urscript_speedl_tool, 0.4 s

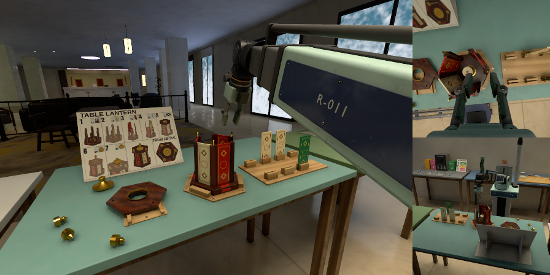R 84 120 678, -16 91 39, 93 0 37, 36. Camera 365, 0 26 97, 100 2 0

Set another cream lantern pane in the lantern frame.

speedl(in_tool([0.044, 0.142, 0.035, -0.30, 0.03, 0.63]), a=5)
rq_move(159)
